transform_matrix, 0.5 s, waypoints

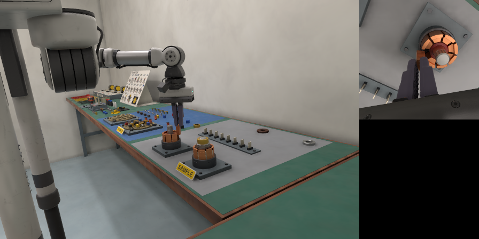R 554 153 102, -1 0 -100, -77 64 1, 5. Base. Camera 224 -599 305, 40 89 -23, 90 -42 -8
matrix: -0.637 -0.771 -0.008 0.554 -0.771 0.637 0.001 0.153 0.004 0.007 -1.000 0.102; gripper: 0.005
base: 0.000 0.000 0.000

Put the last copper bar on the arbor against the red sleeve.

matrix: -0.639 -0.769 -0.006 0.554 -0.769 0.639 -0.001 0.153 0.004 0.004 -1.000 0.087; gripper: 0.000
